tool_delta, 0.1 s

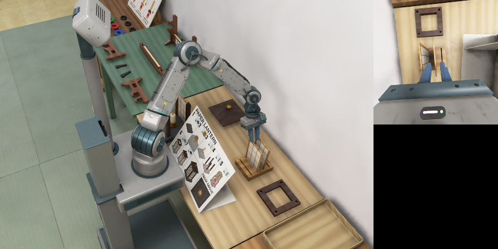R 350 1278 1080, 17 93 -33, -89 0 -46, 22. Base. Camera 1498, 2 74 67, 100 -2 0

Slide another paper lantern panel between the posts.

R496499507500500500500 B500500500
